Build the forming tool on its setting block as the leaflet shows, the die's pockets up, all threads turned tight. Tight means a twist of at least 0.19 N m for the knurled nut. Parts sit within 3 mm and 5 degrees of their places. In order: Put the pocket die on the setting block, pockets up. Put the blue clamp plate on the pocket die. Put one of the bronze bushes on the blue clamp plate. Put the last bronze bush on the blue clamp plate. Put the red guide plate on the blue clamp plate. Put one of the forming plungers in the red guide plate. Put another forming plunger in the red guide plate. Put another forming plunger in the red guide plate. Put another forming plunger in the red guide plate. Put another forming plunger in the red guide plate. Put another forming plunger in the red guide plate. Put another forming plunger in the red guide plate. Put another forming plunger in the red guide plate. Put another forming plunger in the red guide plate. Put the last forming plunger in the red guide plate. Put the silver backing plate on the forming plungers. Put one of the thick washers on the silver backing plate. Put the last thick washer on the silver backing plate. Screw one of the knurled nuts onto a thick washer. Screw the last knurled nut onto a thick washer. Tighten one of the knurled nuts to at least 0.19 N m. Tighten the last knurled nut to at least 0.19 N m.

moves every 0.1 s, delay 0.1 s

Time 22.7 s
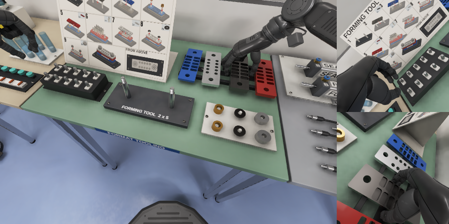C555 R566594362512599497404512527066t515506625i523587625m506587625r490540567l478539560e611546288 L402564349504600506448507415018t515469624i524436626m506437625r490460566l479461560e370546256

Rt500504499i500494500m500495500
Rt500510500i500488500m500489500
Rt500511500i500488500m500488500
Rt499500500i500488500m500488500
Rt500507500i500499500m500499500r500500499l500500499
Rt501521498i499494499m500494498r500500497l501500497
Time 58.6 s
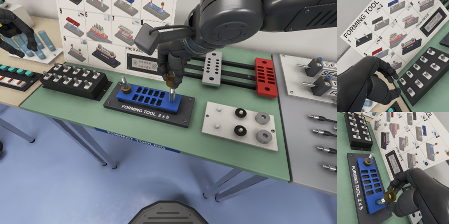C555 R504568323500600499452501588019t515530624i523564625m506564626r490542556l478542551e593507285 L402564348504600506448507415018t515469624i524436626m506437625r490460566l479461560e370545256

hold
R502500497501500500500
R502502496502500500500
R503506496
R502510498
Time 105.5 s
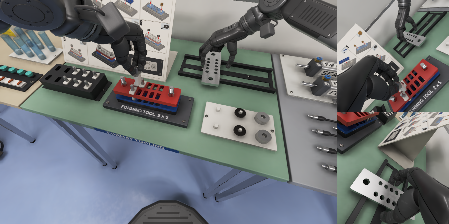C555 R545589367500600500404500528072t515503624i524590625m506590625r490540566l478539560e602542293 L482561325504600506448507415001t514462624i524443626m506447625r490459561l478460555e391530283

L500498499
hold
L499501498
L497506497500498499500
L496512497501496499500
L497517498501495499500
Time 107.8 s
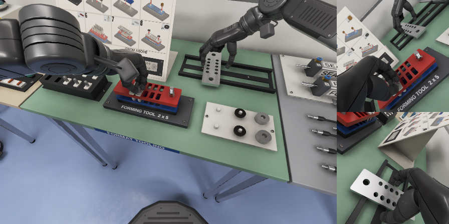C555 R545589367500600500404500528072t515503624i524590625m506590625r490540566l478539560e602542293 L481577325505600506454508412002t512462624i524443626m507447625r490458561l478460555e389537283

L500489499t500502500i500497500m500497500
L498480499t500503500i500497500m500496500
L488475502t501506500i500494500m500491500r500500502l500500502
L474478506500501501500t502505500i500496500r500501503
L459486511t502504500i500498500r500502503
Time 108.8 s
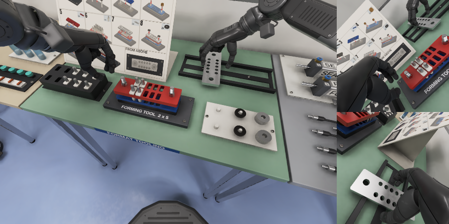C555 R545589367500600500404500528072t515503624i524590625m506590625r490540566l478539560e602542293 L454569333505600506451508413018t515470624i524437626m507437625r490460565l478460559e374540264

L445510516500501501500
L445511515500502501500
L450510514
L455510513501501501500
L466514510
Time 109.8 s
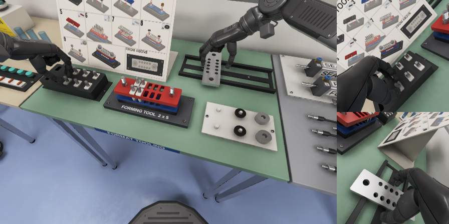C555 R545589367500600500404500528072t515503624i524590625m506590625r490540566l478539560e602542293 L420584343504600505448507415018t515470624i524437626m507437625r490460566l479461559e369548252

L501499499
hold
hold
Lt500496500i500506500m500505500
hold
Lt500496500i500506500m500505500
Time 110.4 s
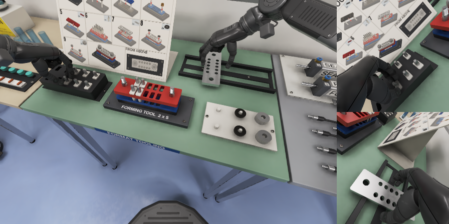C555 R545589367500600500404500528072t515503624i524590625m506590625r490540566l478539560e602542293 L420584343504600506448507415012t515467624i524441626m507440625r490460566l479461559e369548252

Lt500496500i500506500m500505500
Lt500496500i500506500m500505500
Lt500496500i500506499m500505500
Lt500500499i500503499m500501500
Lt500496499i499502499m499502499r500500499l500500499
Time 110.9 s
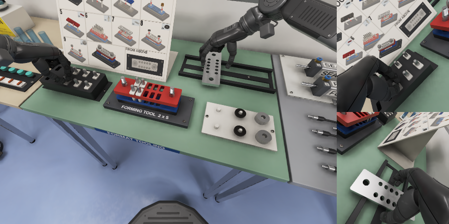C555 R545589367500600500404500528072t515503624i524590625m506590625r490540566l478539560e602542293 L420584343504600506448507415003t515464625i524448626m507445626r490460566l479461559e369548252

L501497499m499502498r500500497l500500498
L501495499t501495499l500500497
L501489499i500502500m500502499r500500497
L500482499r500499498l501499498e501493502
L500475499t500496499i499503499r500499498
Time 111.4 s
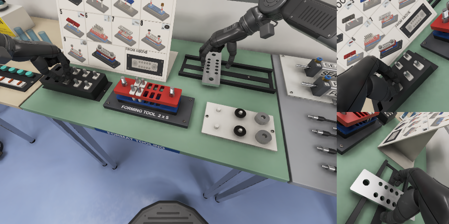C555 R545589367500600500404500528072t515503624i524590625m506590625r490540566l478539560e602542293 L420581343504600506448507415002t515463624i524447626m506445625r490460563l479461556e369548253

L501471499
L504469498
L509465498
L522467497
L540475496
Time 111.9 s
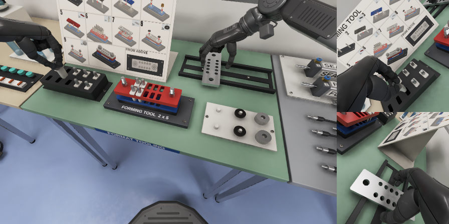C555 R545589367500600500404500528072t515503624i524590625m506590625r490540566l478539560e602542293 L423567343504600506448507415002t515463624i524448626m506445625r490459562l479460556e370544256

L554482495e512487524
L560486494e515486527
L559488494e518485529
L560488493e521483530
L559489492
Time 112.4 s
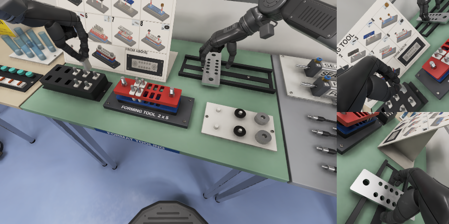C555 R545589367500600500404500528072t515503624i524590625m506590625r490540566l478539560e602542293 L450561340503600506448507415002t515463624i524448626m506445625r490459562l479460556e378537269

L560490490
L558495488
L555498486
L549501486e526487523
L543504486
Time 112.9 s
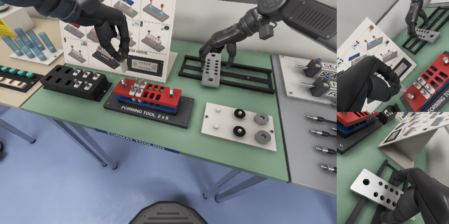C555 R545589367500600500404500528072t515503624i524590625m506590625r490540566l478539560e602542293 L476559335503600506448507415002t515463624i524448626m506445625r490459562l479460556e390530282

L535506488
L528505491
L519504493500500499500
hold
hold
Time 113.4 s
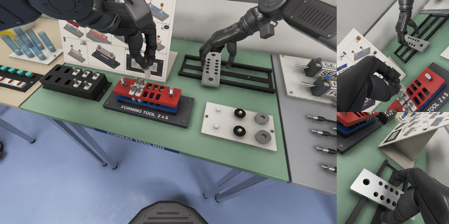C555 R545589367500600500404500528072t515503624i524590625m506590625r490540566l478539560e602542293 L488561331504600506448507415002t515463624i524448626m506445625r490459562l479460556e398528288

hold
hold
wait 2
L499499499
Lt499495498r500499499l500500499
hold
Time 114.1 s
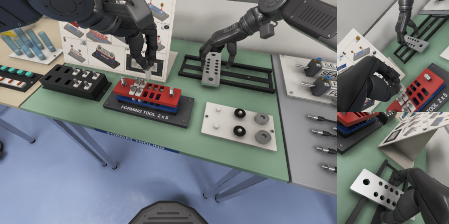C555 R545589367500600500404500528072t515503624i524590625m506590625r490540566l478539560e602542293 L488561331504600506448507415001t515463624i524448626m506445625r490459561l479460555e398528287

L499499499
hold
L499500499
L499503497501499500500
L499508496503498500500
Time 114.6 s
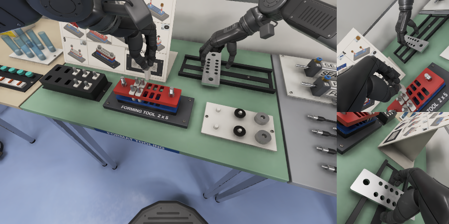C555 R545589367500600500404500528072t515503624i524590625m506590625r490540566l478539560e602542293 L488562331504600506448507415001t514463624i524448626m506445625r490458561l479460555e397528287

L500515496503497500500
L500519497503497500500
L500517498
L500513499
L500512499
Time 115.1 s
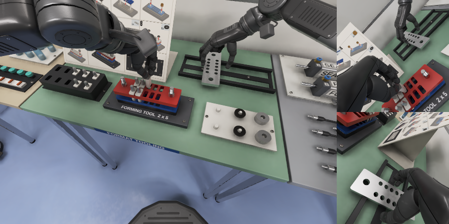C555 R545589367500600500404500528072t515503624i524590625m506590625r490540566l478539560e602542293 L488569331504599510452510413001t514463624i524448626m506445625r490458561l479460555e396532288

L500513499t501496499m500503499e500504501
L499515499
L499515499
L499512499
L500507499
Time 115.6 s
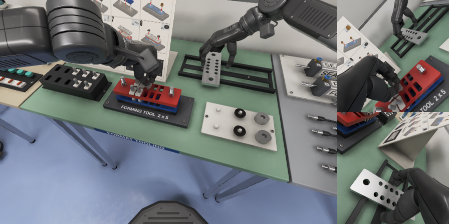C555 R545589367500600500404500528072t515503624i524590625m506590625r490540566l478539560e602542293 L488576331504599510451510413001t515463624i524448626m506446625r490458561l479460555e396534288

L500503499
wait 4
Lt500498500i500501500m500501500
L500498499t500501500i500501500m500501500
Li500499500m500499500
L500496499t500502500i500498500m500498500
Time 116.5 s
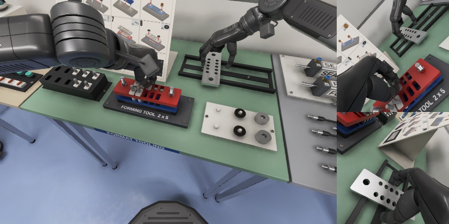C555 R545589367500600500404500528072t515503624i524590625m506590625r490540566l478539560e602542293 L488577331504599510452510413003t514464624i524448626m506445626r490458561l479460555e396535288

L499488499t500502500i500496500m500497500
L496479500t500503500m500497500
L483475504t500506500i500490500m500493499r500500502l500500502
L468477508500501500500t501504500i500492500r500501503l500501503
L452487513499501500500r500502503e470504473
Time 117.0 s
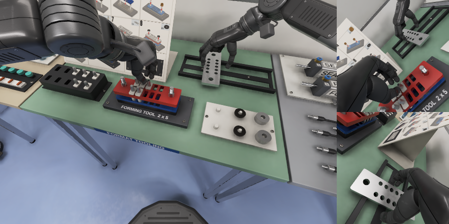C555 R545589367500600500404500528072t515503624i524590625m506590625r490540566l478539560e602542293 L484570332504599510452510413014t514469624i524440626m506439625r490459562l479460556e392533285

L444495516499501500500m500499500r500501503l500501503e467509469
L440502518499501500500e470512469
L442504519499501500500
L443507520r500500501
L444509521499501500500
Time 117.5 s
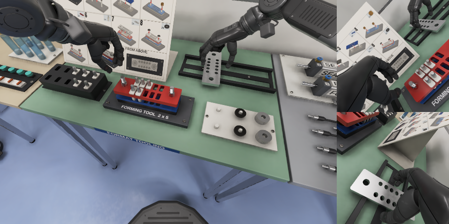C555 R545589367500600500404500528072t515503624i524590625m506590625r490540566l478539560e602542293 L458569340504600508450509414018t515470624i524437626m506437625r490460565l478461559e379538271

L444510522
L445511522499501501500
L448511520e493507489
L453511519500501501500e495506492
L462514515e497504495
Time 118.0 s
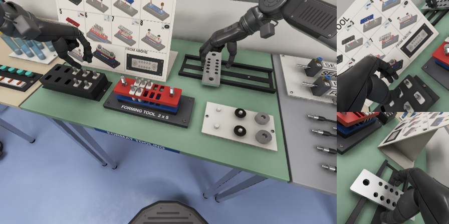C555 R545589367500600500404500528072t515503624i524590625m506590625r490540566l478539560e602542293 L432575351504600506449507414019t515470624i524437626m506437625r490460566l478461559e374543264

L474519510e498509498
L487519505500500500500e499507499
L495519501
L500511499
hold
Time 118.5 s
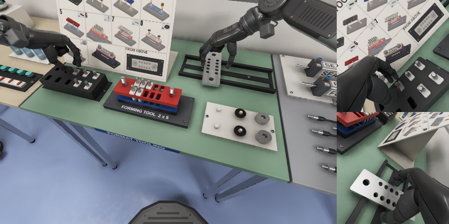C555 R545589367500600500404500528072t515503624i524590625m506590625r490540566l478539560e602542293 L423584355504600506448507415019t515470624i524437626m506437625r490460566l478461559e373547262

hold
hold
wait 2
L502498499
hold
L502498499
